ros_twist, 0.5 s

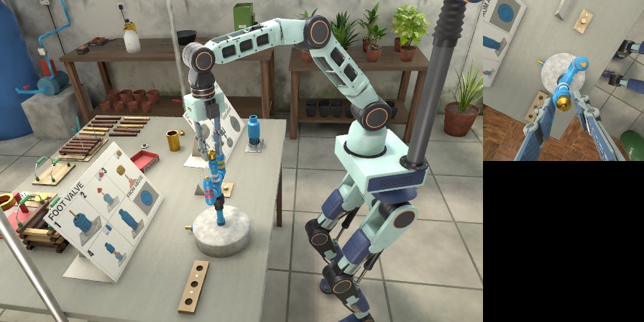R 586 123 359, 0 0 -100, -89 -45 0, 36. Base. Camera 592 1016 915, -9 -82 -56, -99 15 -6

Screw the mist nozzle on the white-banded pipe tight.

twist: {linear: {x: 0.000, y: 0.000, z: 0.000}, angular: {x: 0.00, y: 0.00, z: 1.01}}
gripper: {position: 0.034}
cmd_vel: {linear: {x: 0.000, y: 0.000}, angular: {z: 0.000}}
